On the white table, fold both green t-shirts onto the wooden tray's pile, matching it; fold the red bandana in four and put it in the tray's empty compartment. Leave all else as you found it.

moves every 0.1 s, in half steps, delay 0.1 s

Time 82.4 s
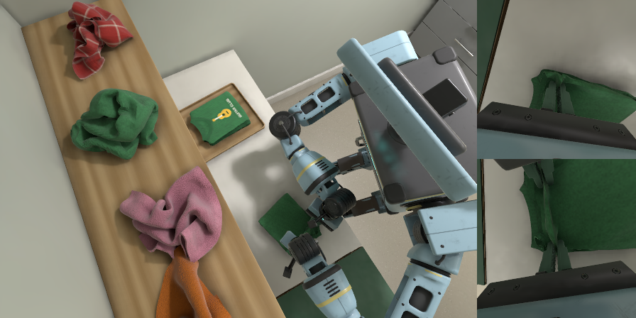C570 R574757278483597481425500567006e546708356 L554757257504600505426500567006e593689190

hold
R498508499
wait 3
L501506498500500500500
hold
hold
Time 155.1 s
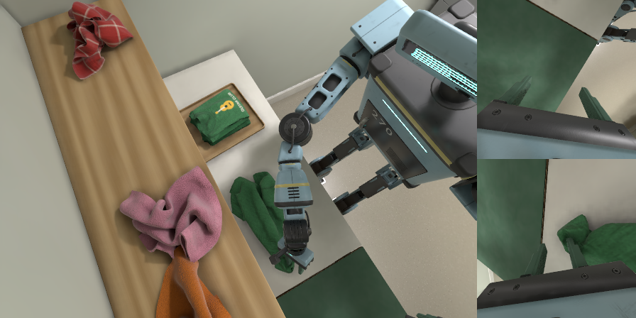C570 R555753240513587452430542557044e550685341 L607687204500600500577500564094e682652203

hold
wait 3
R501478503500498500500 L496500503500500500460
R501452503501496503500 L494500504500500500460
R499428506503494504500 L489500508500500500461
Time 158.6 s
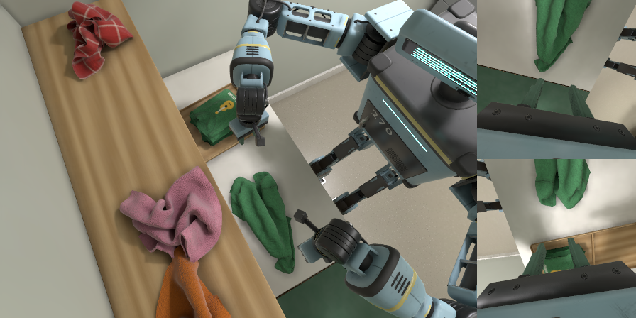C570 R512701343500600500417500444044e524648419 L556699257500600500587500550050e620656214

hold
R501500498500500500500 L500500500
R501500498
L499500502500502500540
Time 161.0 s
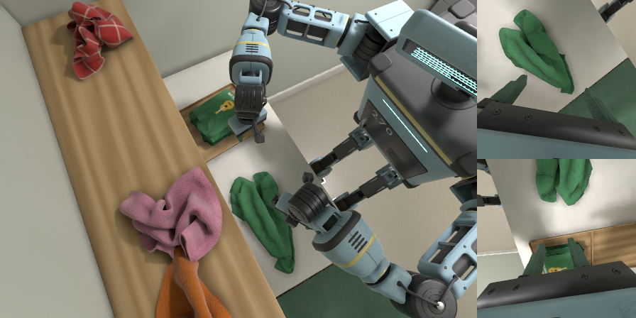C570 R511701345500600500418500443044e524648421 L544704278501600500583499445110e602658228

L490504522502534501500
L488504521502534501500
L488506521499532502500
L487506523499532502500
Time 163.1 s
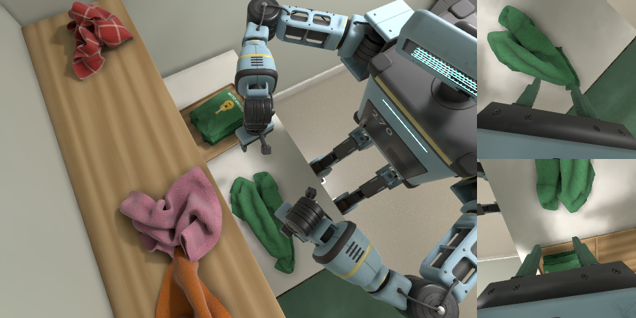C570 R517709339499600500415500447061e523650416 L543712269500600500575500434060e605662225

R517524482498504499500 L512522455500466500500
R517526482 L511522457500466500500
R517528483500504500500 L512524461500464500500
R517528483500504500500 L510524465500464500500
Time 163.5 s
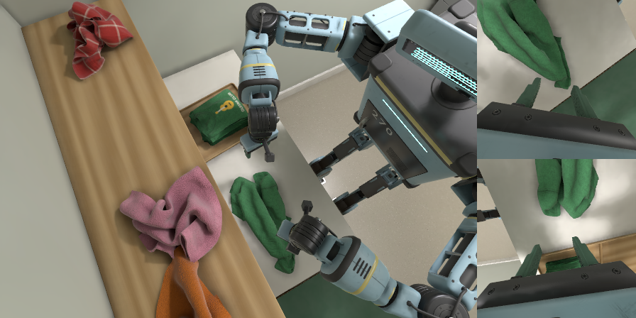C570 R521714335500600500414500449061e522653413 L546717260500600500589500455060e611664220

R517528482500504500500 L509526467500466500500
R517528482500504500500 L508526468500466500500
R517530483500504500500 L509528471500466500500
R515532483500504500500 L508530473500466500500
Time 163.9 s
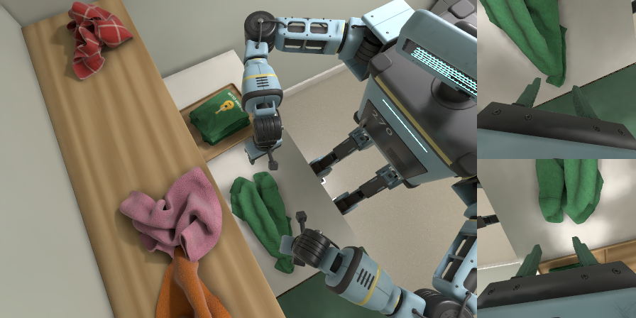C570 R525720331500600500413500451061e521656408 L548722253500600500598500480060e616667217

R516532481500504500500 L506532472500466500500
R516534481500504500500 L506534474500466500500
R517536483500504500500 L507536475500464500500
R517536483500504500500e499512479 L508536477500464500500
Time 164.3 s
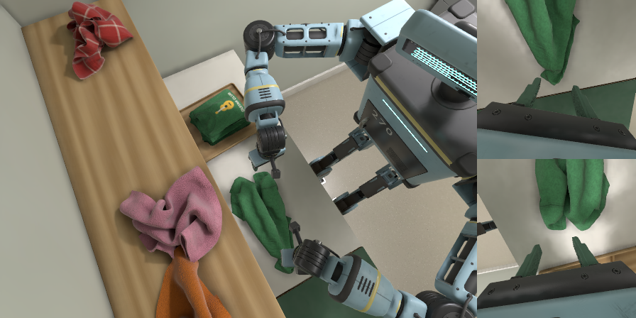C570 R528727327500600500411500454061e521660404 L549729247499600500600501506060e620670216

R516536481500504500500 L505538480498466499500e510510498
R516536481500504500500 L504538482500466500500
R515536483 L503538484500466500500
R512532488500502500500 L505534489500474500500
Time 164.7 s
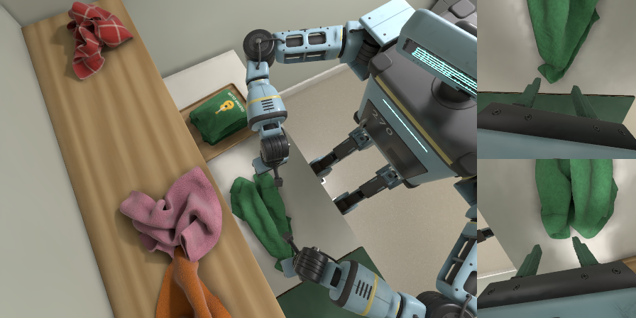C570 R531735323500600500410500457061e521663398 L551737243500600500595500532060e622673215

R509520491 L501520494500482500500
R504508495498502499500 L502510496
hold
R500500500 L500500500
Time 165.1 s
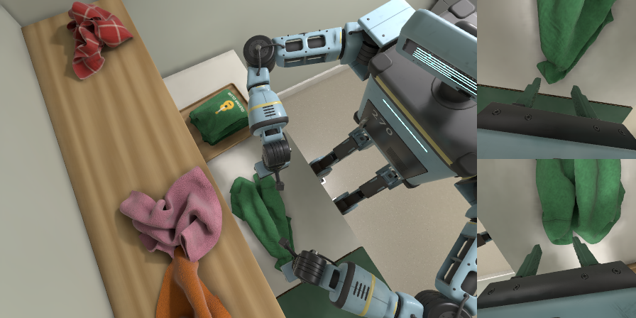C570 R533739322500600500410500457061e521666396 L551741241500600500591500542060e623676216

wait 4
L499498502
hold
hold
hold
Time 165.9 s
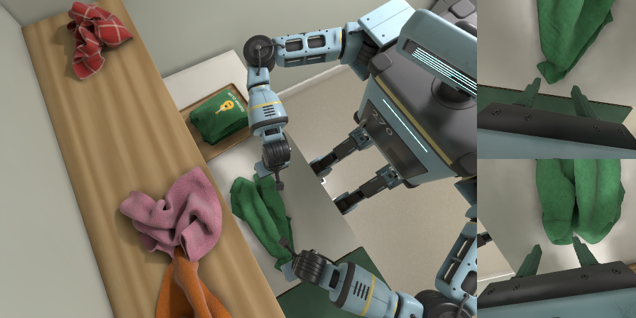C570 R533739322500600500409500458061e521666396 L551741241500600500591500542060e623676216

R499514502502500501494 L501512498
R501528503 L501524498
R502540505500500500500 L502536496
R500546504 L500542496500498500500
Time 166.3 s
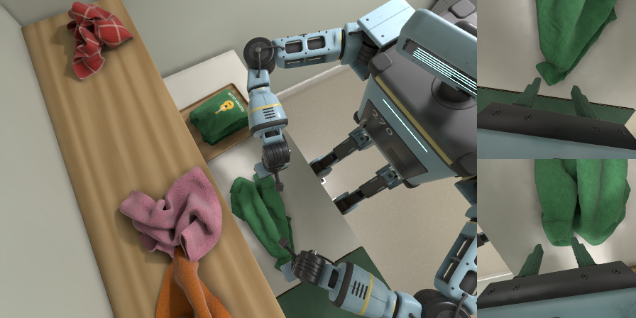C570 R533743322500600500409500458055e522667396 L551745241500600500591500542060e623677216

R500550504 L501546494
R500548504 L501542494
R501538503 L502534496
R499526502 L501524498
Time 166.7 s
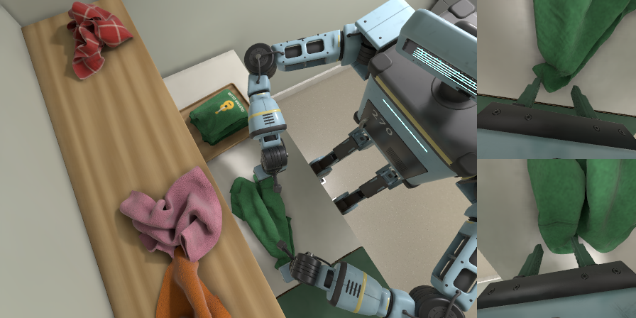C570 R533753323500600500409500458055e523673396 L551754240500600500591500542060e623681217

R501514503
hold
L500500500
hold
hold
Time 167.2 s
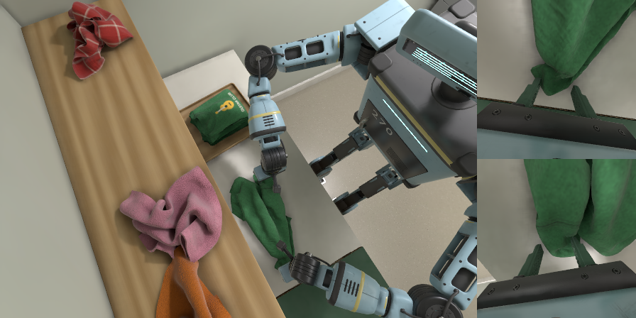C570 R533756324500600500409500458055e523675396 L552756240500600500591500542060e623682218

hold
L500502500
R500504500 L500504500
R500508500 L500506500
R500508500 L500508500
R500506500 L500508500
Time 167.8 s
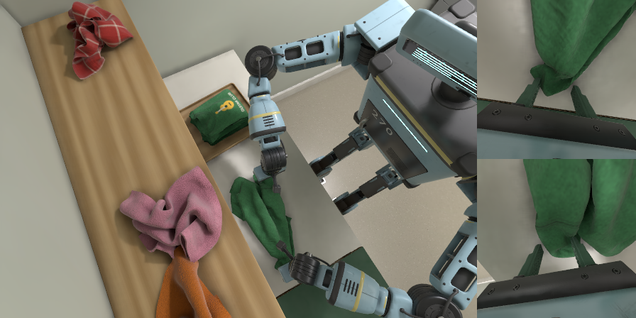C570 R533756324500600500409500458055e523675395 L552757240500600500591500542060e623683218

R500508500 L500506500
R500508500 L500506500
R500508500 L500508500
hold
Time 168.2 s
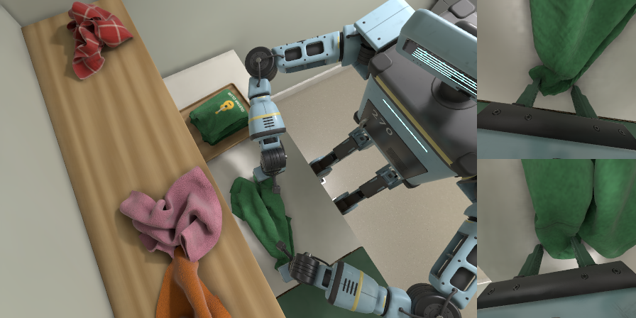C570 R533758324500600500409500458055e524676395 L552758240500600500591500542060e623683219

L500506500
R500502500
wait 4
R500504500
R500506500
L502508501
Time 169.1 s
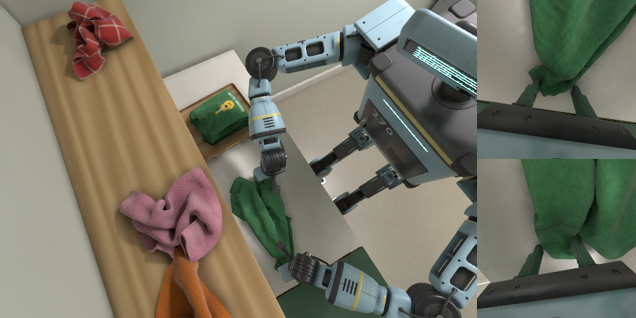C570 R533759323499600500409499458055e524676395 L551758240499600500591501542060e623683219

R500506500
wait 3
R500506500503500499491 L503506499501500498491
hold
R500506500501500498491 L502508501502500496491
R502506501501500498491
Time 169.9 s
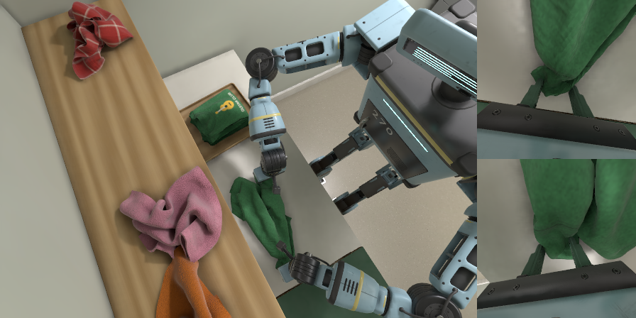C570 R533759323499600500409499458046e524676395 L551758240499600500591501542051e623683219

L502506501499500497491
R502508501501500498491
L504508502501500498491
R501506503501500498491
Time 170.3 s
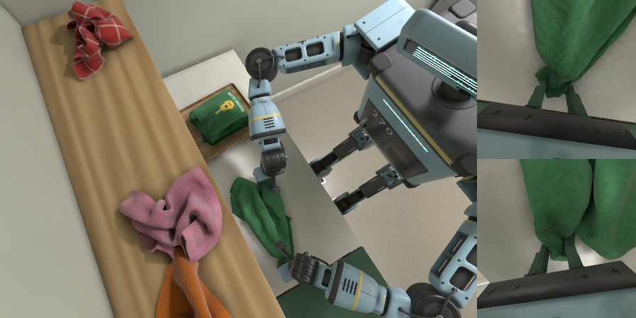C570 R533759323499600500409499458029e524676395 L551758240499600499590501543037e623683219

L504508500501500498491
R501508503503500499491
L503508499499500497491
R502506501503500499495
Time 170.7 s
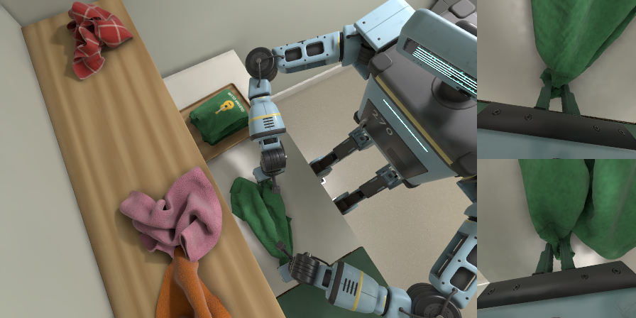C570 R533759323499600500409499458012e524676395 L551758240499600500590501543020e623683219

L504508502501500498495
R499508502500500500497
L504508500501500498497
R501506503
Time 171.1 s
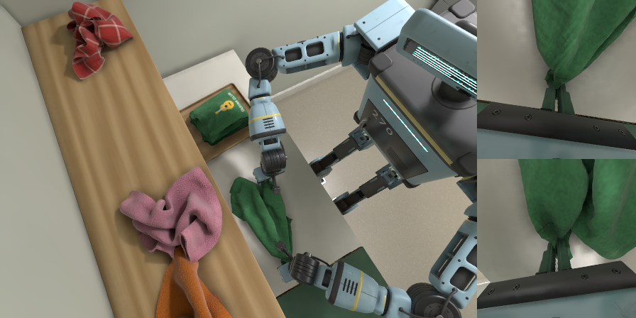C570 R533759323499600500409499458006e524676395 L551758240499600500590501543007e623683219

hold
R500508500501500498497
hold
hold
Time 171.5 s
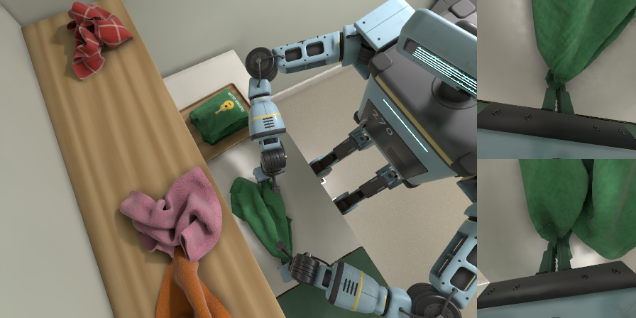C570 R533759323500600500409500458006e524676395 L551758240499600500590501543006e623683219

R499506502502500501500
hold
hold
R499484502500504500500 L506486501499504497500
R496460503500508500500 L508462502500510496500
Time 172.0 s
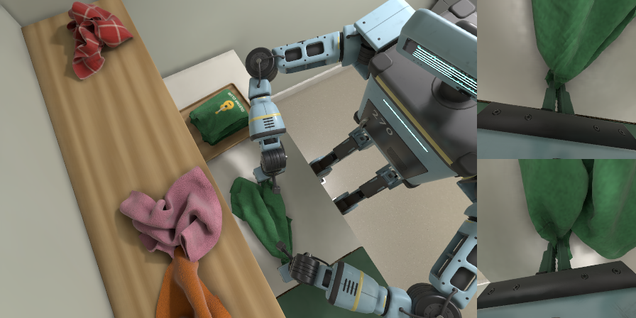C570 R533759323499600500409499458006e524676395 L551758240499600500590501543006e623683219

R492434503500512500500 L509434504501514498500
R491420505501514498500 L514420507501516498500
R489414508501514498500 L516414508499514497500
R488414507501512498500 L517416510499512497500
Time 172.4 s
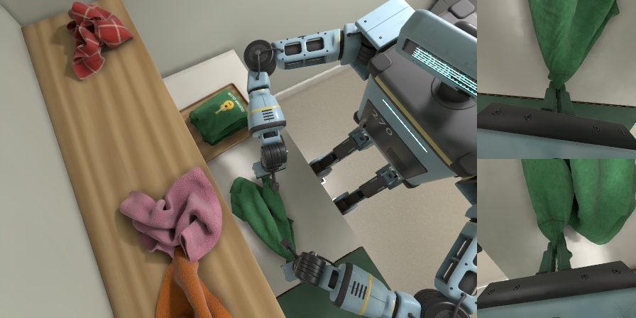C570 R532746324500600500406500466006e522671398 L554746241500600500594500534006e625678215

R487416509 L518418513501508498500
R486418511 L520416514501504498500
R484420515502496501500e496452518 L522418519499498497500
R482420516502492501500 L523420526499492497500
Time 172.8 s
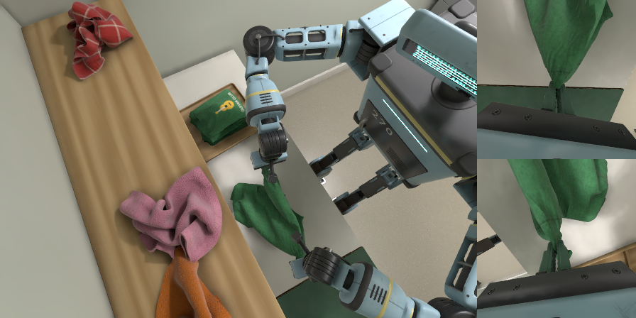C570 R529728326500600500404500471006e521662402 L557728243501600500596499529006e627670212

R479420517500488500500 L523422531502488496500
R478424518501486498500 L522424533502486496500
R480424519500482500500 L521424534502484496500
R479426521500480500500 L522426537502480496500
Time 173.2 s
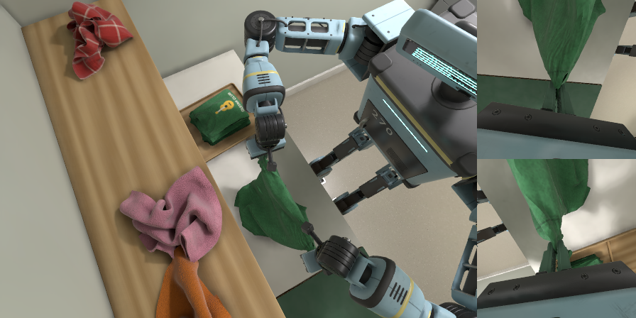C570 R525710330500600500407500463006e521653407 L562711249502600500593498536006e627663210

R479426521500478500500 L525426541502478496500e488460501
R477426520500478500500 L526426543502478496500e488440501
R477428520502478501500 L525428545503478495500e489434504
R479428521502478501500 L525428545505478494500e489432508
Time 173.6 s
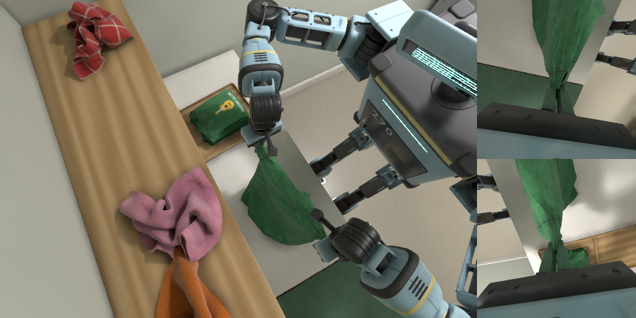C570 R520694334500600500414500449006e522646411 L567695258504600501586496550006e625654210

R480430519500478500500 L524430547507478494500e491442509
R480434519500478500500 L524432549508478493500
R480434519500478500500 L523434555506480492500
R480434519500480500500e507468508 L522436557508480493500
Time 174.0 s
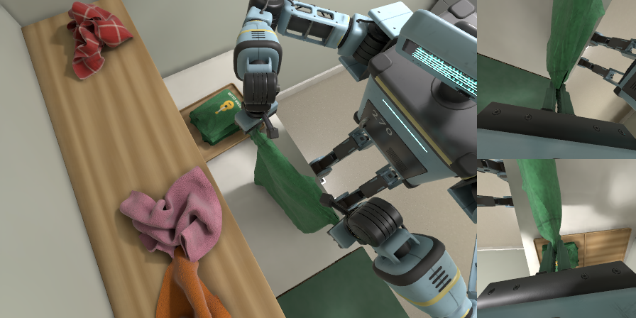C570 R516679339500600500423500436006e523640414 L573679268507600506577491563006e622642212

R480438519500482500500e511456510 L521438559508480493500
R482440520500482500500e512454508 L520438560509482491500
R482442520502482501500e514454509 L520440565509482491500e482480514
R482444520502482501500e518452509 L520442567508482493500e478462527
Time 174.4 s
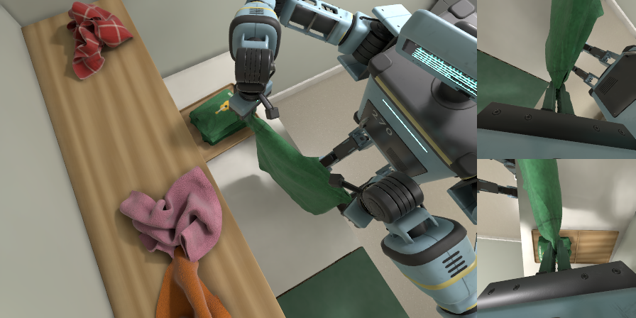C570 R512665343500600500433500426006e525632416 L577666281511599512566483573006e618634217

R481444517499482502500e518452509 L519444568508484493500e482450529
R483452518500482500500e515464505 L520452567509484491500
R487454514499486502500e516466508 L514456555507486494500
R491474509500490500500e509482504 L509474537504490495500
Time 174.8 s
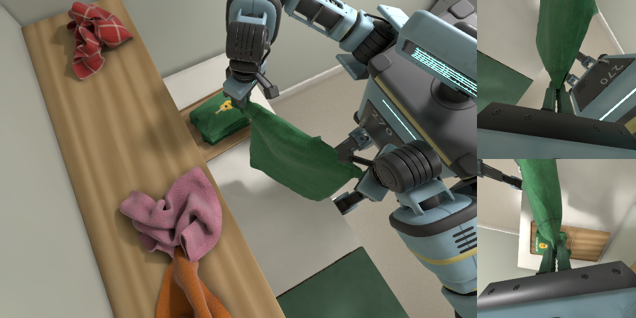C570 R507653347500600500443500418006e529622417 L582653295514597520556476580006e613625223

R496488505e504492502 L505486518
R497496501e502496501 L502496505
hold
hold
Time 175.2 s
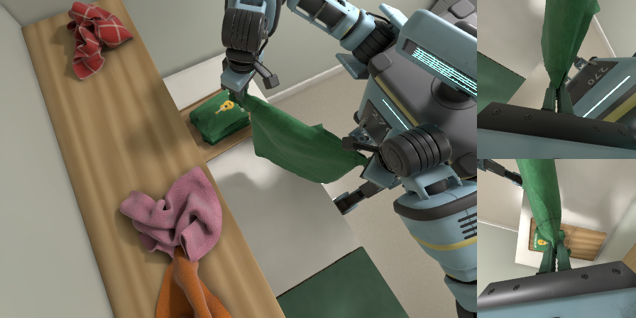C570 R506650348500600500447500415006e530619418 L583650300515596522552473581006e612623226

hold
hold
hold
hold
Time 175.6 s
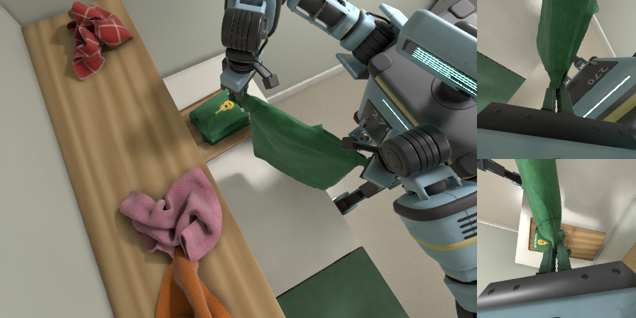C570 R506650348500600500447500415006e530619417 L583650300515596522552473581006e612623226

hold
hold
hold
hold
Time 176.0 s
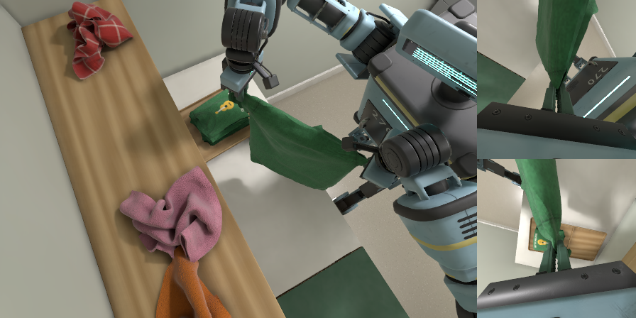C570 R506650348500600500447500415006e530619417 L583650300515596522552473581006e612623226

hold
hold
hold
hold
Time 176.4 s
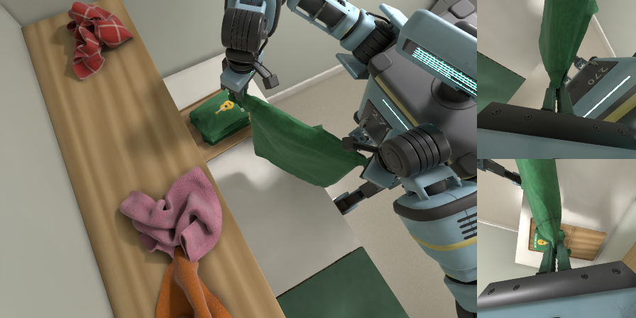C570 R506650348500600500447500415006e530619417 L583650300515596522552473581006e612623226

hold
hold
hold
hold
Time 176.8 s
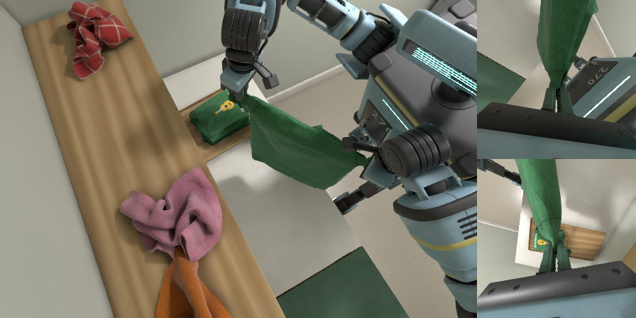C570 R506650348500600500447500415006e530619417 L583650300515596522552473581006e612623226

hold
hold
hold
hold
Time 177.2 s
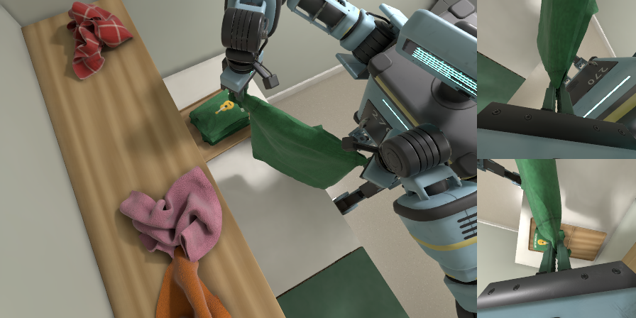C570 R506650348500600500447500415006e530619417 L583650300515596522552473581006e612623226

hold
hold
hold
hold
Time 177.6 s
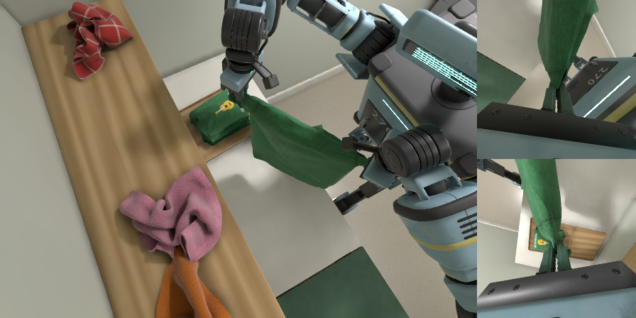C570 R506650348500600500447500415006e530619417 L583650300515596522552473581006e612623226

hold
hold
hold
R506516507 L505516509500498500500
R510534516 L510534516499498502500
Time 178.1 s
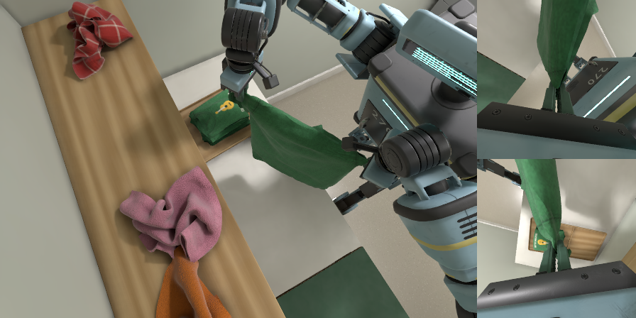C570 R506650348500600500447500415006e530619417 L583650301515596522552473581006e612623226

R512554521 L510552520
R511564519500498500500 L510560520498498504500
R507570512 L506568511496498505500
R502570501497500501500 L500570500493498506500
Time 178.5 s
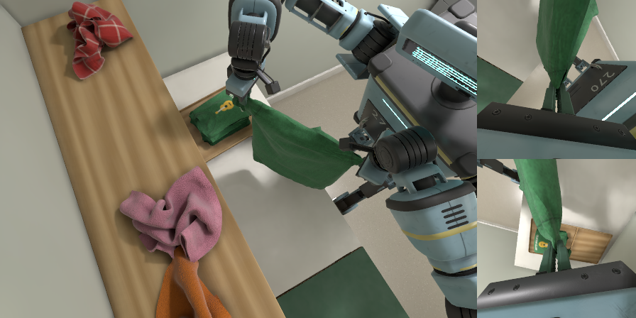C570 R509662352500600500447500415006e530625423 L585662305513597521551476582006e610626225

R493570486495500502500e496524509 L491570487490500506500
R483568474491500505500 L483566474490500506500
R477562465489500508500 L479564464488500507500
R475558459488498507500 L475558459487498509500
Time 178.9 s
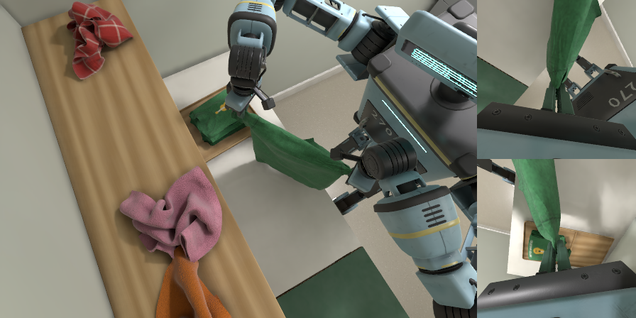C570 R507677349497600496447495415006e529631425 L583677301509599514552484584006e609632224

R476558458485498508500 L475558459487498509500e509512491
R475558459484500510500 L475558459485500508500e507514490
R475556459484500510500 L475556459485500508500
R473558459484500510500 L475558459485500508500
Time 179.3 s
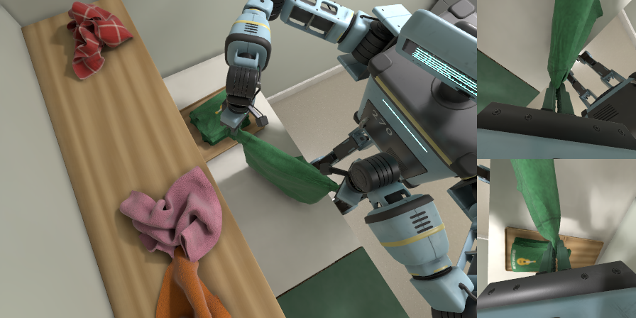C570 R501690340491599486448483416006e526636423 L577689292502600504553496585006e611636222

R472552456481500511500 L471554458486500511500
R473552454481500511500 L472554456487500509500
R471552453482500509500 L471552453487500509500
R471552453484500510500e491524476 L471552453487500509500
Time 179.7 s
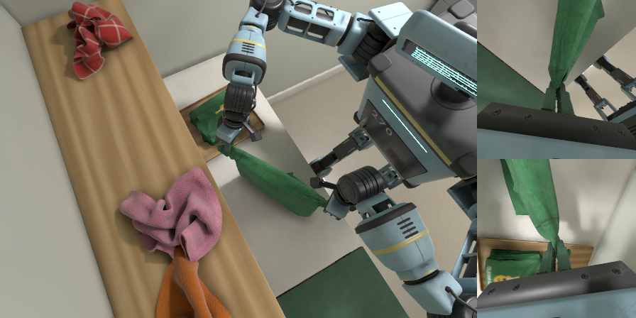C570 R495701330484595474450470419006e524643420 L572701283496600494553507585006e612642220

R471552453484500510500e492524479 L471552453488498507500
R471550453484500510500e492528474 L471550453489500508500
R468552454485500508500 L471552453489500508500
R469548452487500509500 L468548454489500508500
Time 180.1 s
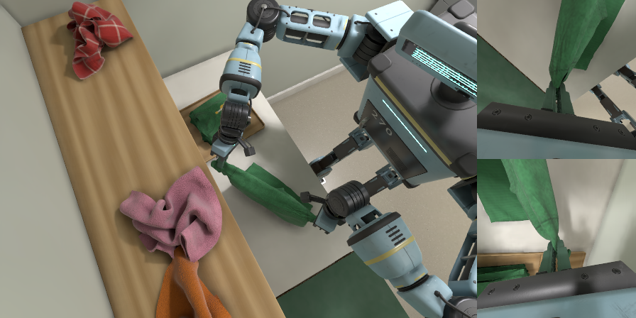C570 R489713320478591464452458423006e522649414 L565713273490599486552517583005e613647218

R471550453489500508500 L470550455491500505500
R470550455490502506500 L472550456493500506500
R472550456491502505500 L473550454493500506500e504518497
R472550456491500505500 L472550456493500506500e504516497
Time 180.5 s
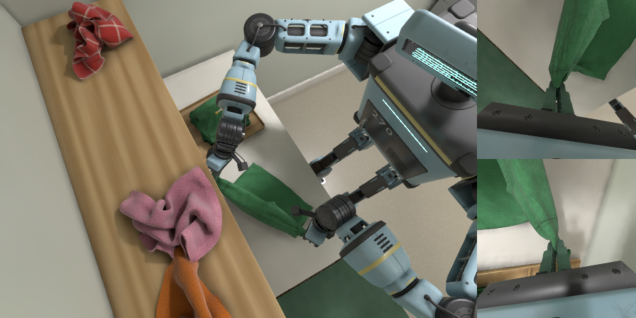C570 R483722312474587458454451426006e521656406 L560722264487597480552523582005e614652217

R471550453493500506500 L470550455494500504500
R471550453494500504500 L471552453496498503500
R473552454496500503500 L471552453496498503500
R470550455496500503500 L472550456496500505500
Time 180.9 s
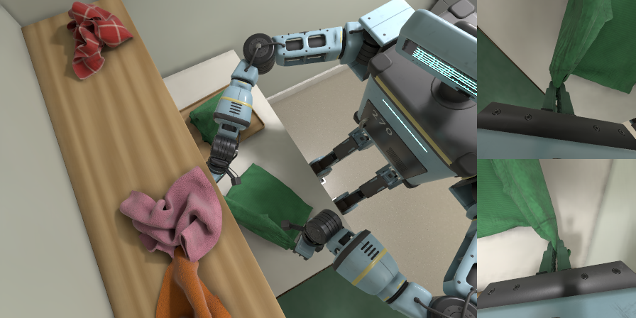C570 R478733302472584454456446429006e521664395 L554733254485596476551528582005e615657217

R470548455496502503500 L472548456
R470548455496502503500 L471548453496500503500
R471550453496500503500 L471550453496500503500
R471548453496500503500 L472548456496500505500
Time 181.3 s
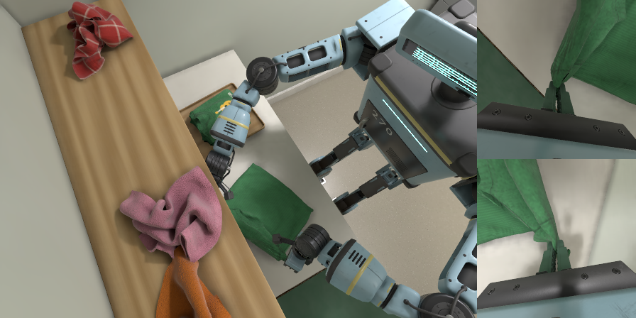C570 R471745291470582452456443430006e524672381 L547745243484595474550531581005e614662218

R477538465 L477538465
R484524477498500504500 L485524475496500503500
R490512489 L493512488
hold
